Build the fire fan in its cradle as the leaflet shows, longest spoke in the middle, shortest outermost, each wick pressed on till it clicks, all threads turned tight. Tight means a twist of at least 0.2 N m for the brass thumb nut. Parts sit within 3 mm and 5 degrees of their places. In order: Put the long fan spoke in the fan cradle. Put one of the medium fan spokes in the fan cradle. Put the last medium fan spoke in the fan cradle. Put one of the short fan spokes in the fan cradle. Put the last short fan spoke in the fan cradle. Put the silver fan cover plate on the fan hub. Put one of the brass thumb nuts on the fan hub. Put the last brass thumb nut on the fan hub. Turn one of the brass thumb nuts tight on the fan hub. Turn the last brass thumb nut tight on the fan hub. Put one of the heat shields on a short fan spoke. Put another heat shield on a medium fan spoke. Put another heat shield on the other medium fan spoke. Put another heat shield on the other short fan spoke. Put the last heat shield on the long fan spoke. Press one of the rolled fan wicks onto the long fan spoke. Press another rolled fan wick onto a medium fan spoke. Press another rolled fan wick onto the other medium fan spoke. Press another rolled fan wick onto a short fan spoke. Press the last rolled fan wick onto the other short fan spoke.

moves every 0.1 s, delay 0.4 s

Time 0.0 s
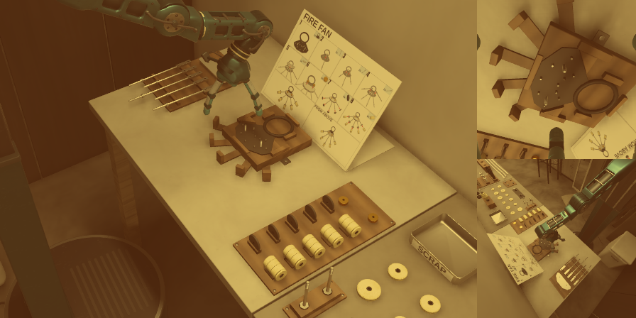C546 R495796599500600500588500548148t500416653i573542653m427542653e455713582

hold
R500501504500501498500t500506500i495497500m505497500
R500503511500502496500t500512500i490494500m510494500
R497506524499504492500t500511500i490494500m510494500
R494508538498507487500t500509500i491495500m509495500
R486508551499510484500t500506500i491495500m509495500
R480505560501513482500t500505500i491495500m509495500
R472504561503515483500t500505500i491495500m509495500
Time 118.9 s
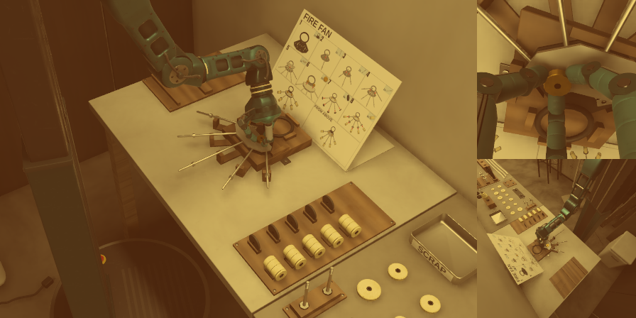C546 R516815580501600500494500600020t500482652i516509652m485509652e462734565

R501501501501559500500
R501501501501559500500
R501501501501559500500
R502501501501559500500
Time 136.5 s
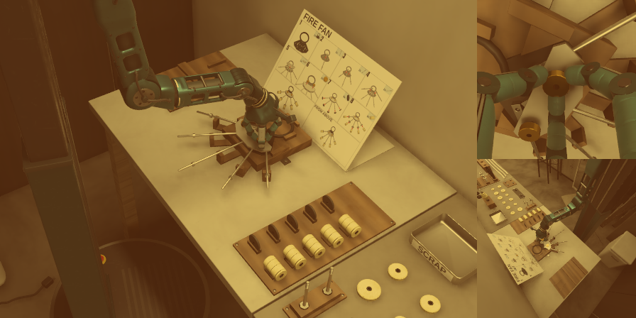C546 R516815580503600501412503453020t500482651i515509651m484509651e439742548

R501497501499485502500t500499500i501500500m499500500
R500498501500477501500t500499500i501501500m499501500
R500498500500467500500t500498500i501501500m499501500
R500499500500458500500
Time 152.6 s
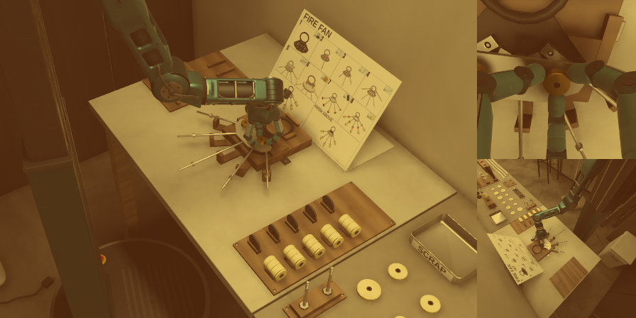C546 R516815580500600501550500413028t500477652i520511651m481511651e463735552

R500499500499439500500t500499501
R500499500499439500500
R500500500499444500500t500499500
R500500500499454500500
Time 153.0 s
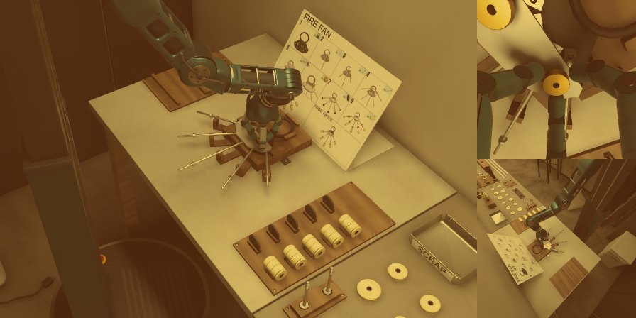C546 R516815580500600501596500471030t500477652i520512652m480512652e477727559

R500500500499468500500
R500500500500484500500
hold
hold
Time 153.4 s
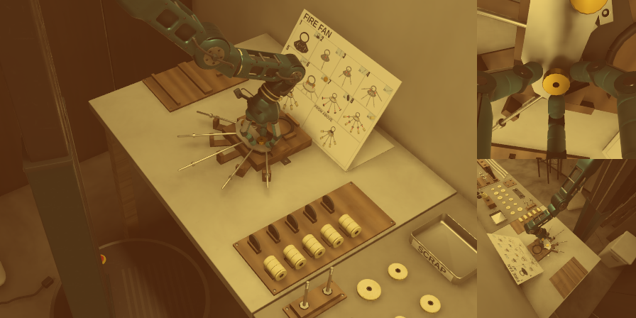C546 R516815580500600501587500550032t500476653i521512653m478512653e479724566

hold
R500499500499503499500t500504500i495497500m505497500
R500499500499506499500
R500499500500513500500t500504501i495497500m505497500
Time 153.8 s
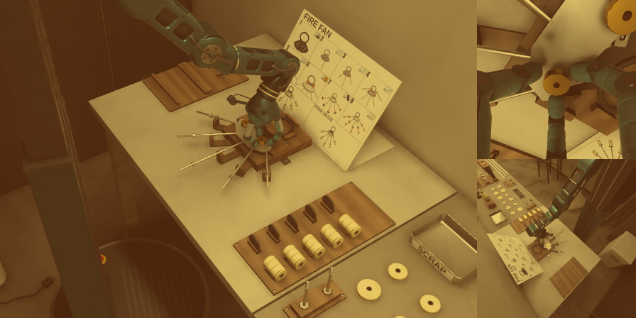C546 R516815580500600500575500567033t500475652i521512653m478512653e477725567

R500500500500520500500t500504501m503498500
R500501499500530500500t500504499i494496497m507496497
R500502499500538500500t500509494i487492492m514492492
R500503500501546500500t500511494i484491491m516491491
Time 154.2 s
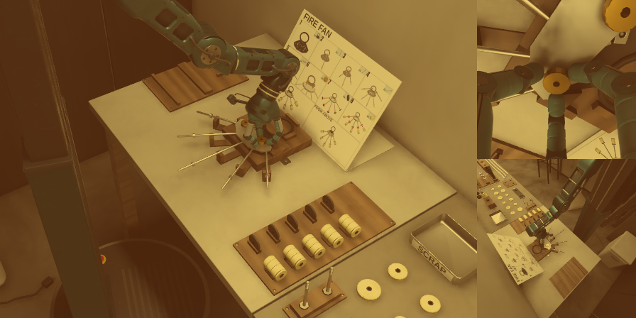C546 R516815580500600500580500560024t500479652i517510653m482510653e478725567

R500503500501552500500t500509495i486492492m513493493
R500502500500555500500t500514493i481489489m518490489
R500502500500555499500t500516492i479488487m520488487
R500502500500555499500
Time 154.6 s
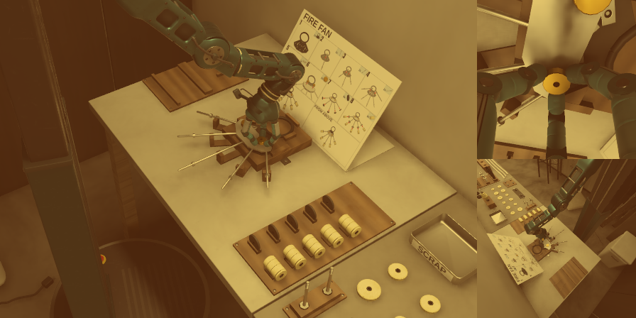C546 R516815580500600499598500521021t500480652i516509652m484509652e480724563

R500501500501555499500
R500501500501555499500i479487487
R500502500501555499500
R500502500500556499500
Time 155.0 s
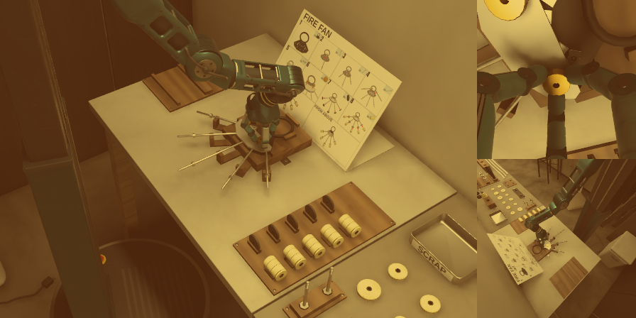C546 R516816580500600499579499439020t500481651i516509652m485509651e471731555

R500501500500554499500
R501501500500546499500
R501501500500535499500
R501501500500520499500
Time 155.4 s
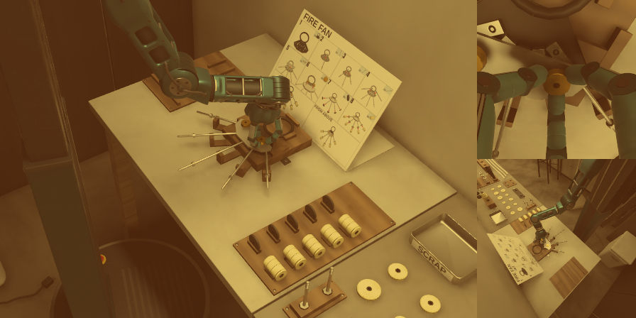C546 R516816580500600499513499401020t500481651i516509652m485509651e457738550

hold
R501501500500501499500
hold
Rt500511495i483490491m515491492
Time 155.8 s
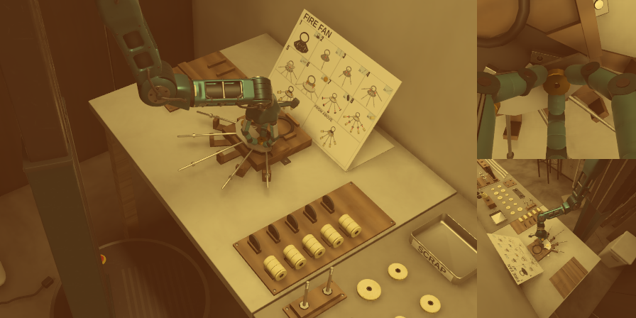C546 R516816580499600500463500407020t500481651i516509652m485509651e448741549

R501499500500497499500t500504498i494496497m505497497
R501498500500493500500t500499500i501500500m499500500
R501498500500486500500t500499500
R501498500499478500500t500498500i501501500m499501500
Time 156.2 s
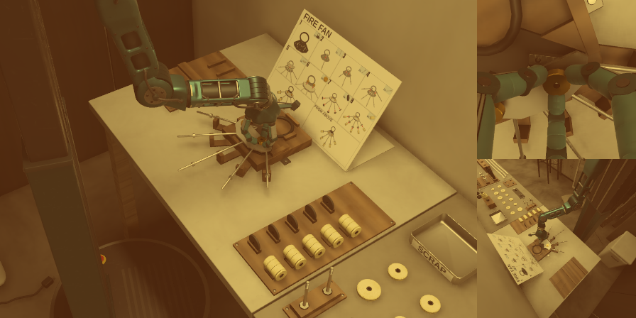C546 R516816580500600500462500408020t500481651i516509652m485509651e447741549

R501499500499468500500t500498500i501501500m499501500
R501500500500459500500t500498500
R501500500500450501500t500500499i501501499
R500500500500444501500t500501500i502501500m498501500
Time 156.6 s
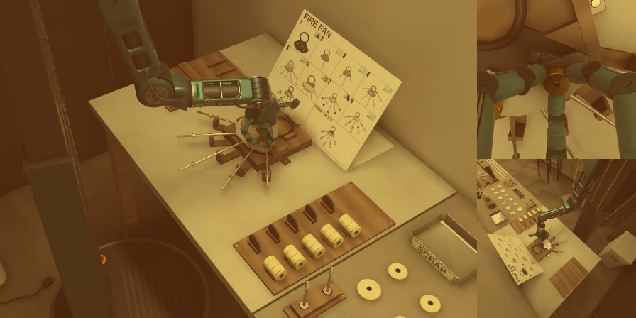C546 R516815580500600500480500402024t500479651i518510652m482510652e450740549

R500500500500441501500t500499501
R500500500500440501500t500499501
R500499500499440501500t500498501i501501500m499501500
R500499500499440501500m499501500
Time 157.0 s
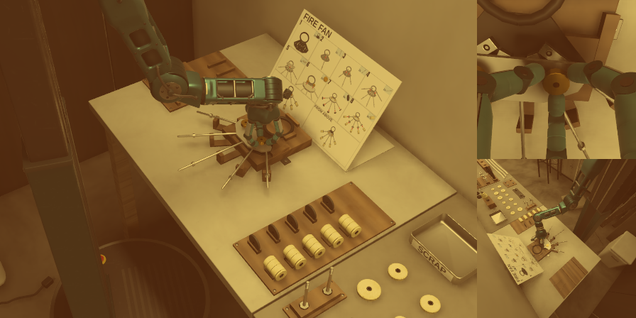C546 R516815580501600499536499407026t500478651i519511652m482511652e462736552

R500499501499440501500
R500499501499440501500t500499500
R500500500499440500500t500499500
R499500500499440500500i501500500
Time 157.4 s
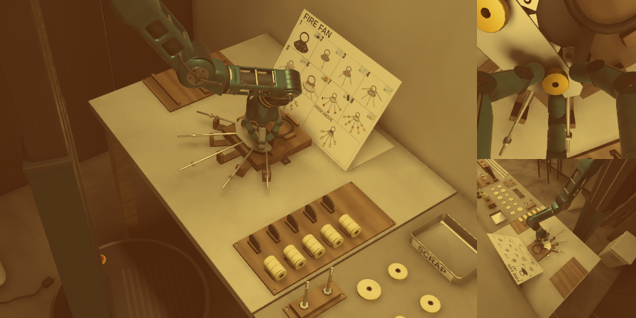C546 R516815580501600500594499465030t500477652i520512652m480512652e476728558

R499500500499441500500
R499500501499441500500
R499500501500440500500
R499500500500440500500
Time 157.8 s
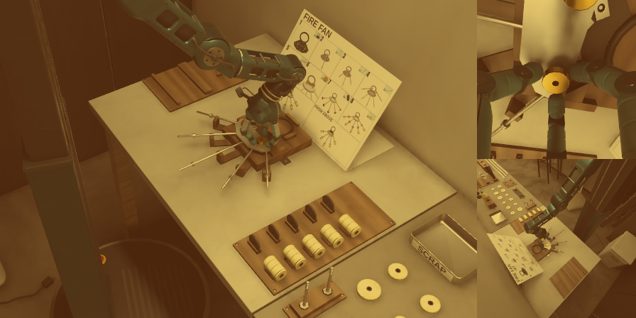C546 R516815580500600500582500557032t500476652i521512652m479512652e478725566

R500500500500440500500
R500500500499440500500
R499501500500440499500
R499501500500440499500
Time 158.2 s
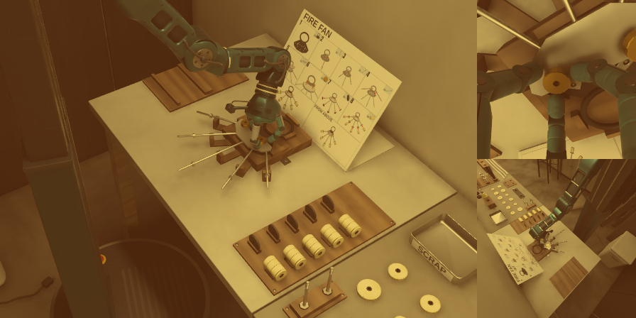C546 R516815581500600500523500597032t500476652i521512652m479512652e466732566

R499500500500440500500
R500500500500442500500
R500500500501451499500
R500500500502463499500
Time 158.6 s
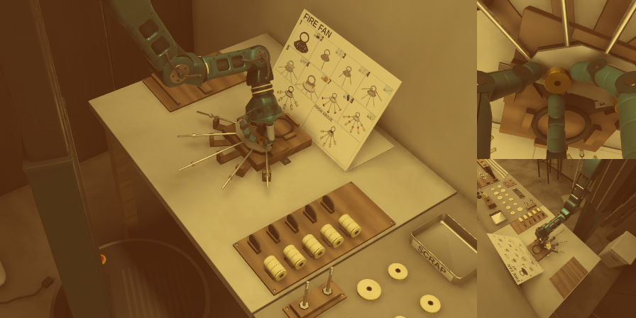C546 R516815580500600500433500575032t500476652i521512652m479512652e452739559

R500500500501479499500
hold
R500500500501499500500
hold
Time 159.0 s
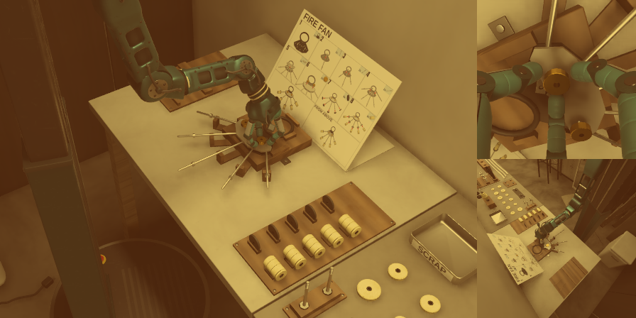C546 R516815580500600499401500514032t500476652i521512652m479512652e443741552

hold
R500500500500500500500t500499500m499501500
R500499500
R500498501
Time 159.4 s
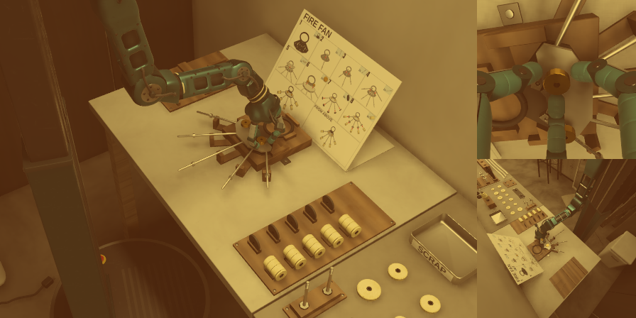C546 R516815580501600500400501507032t500476652i521512652m479512652e442741551

R500497501
R500497500
R499495499
R495489498499500500500
R489484496498501499500
